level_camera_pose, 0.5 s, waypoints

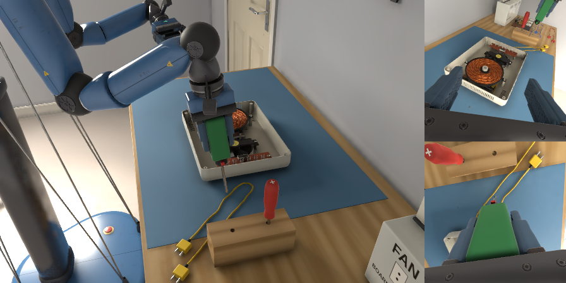R -3 452 649, 12 99 -3, -97 11 -23, 46. L -128 435 1223, 54 35 -77, -82 0 -57, 94. Base. Camera 690, -2 57 82, 100 3 0
R499613412512599497403511477046 L468609556554535423418500443094 B500500500

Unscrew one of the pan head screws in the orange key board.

R496614444513599502404513476036
